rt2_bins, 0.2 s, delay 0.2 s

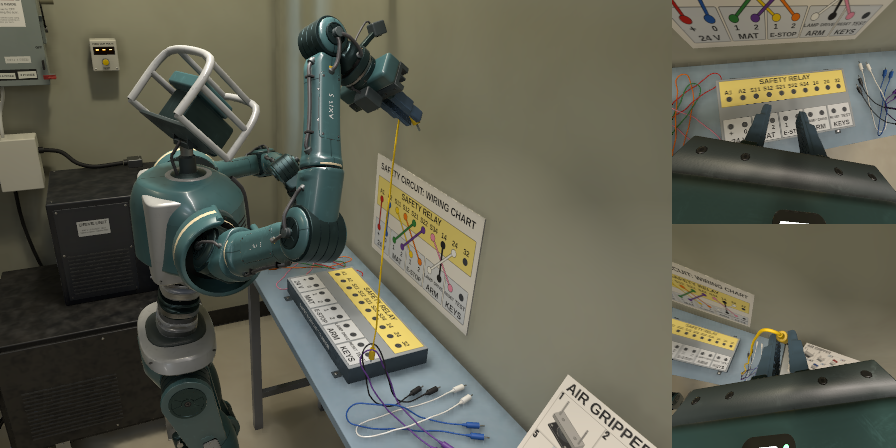R 365 -371 1556, 80 -3 -60, 33 -81 48, 13. L 401 65 1142, 54 -19 -82, -33 -94 0, 36. Base. Camera -130 -1184 1774, 37 83 -42, 92 -39 3

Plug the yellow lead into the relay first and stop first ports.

0 128 129 137 135 125 126 255 128 128 128 128 128 128 172 128 128 128
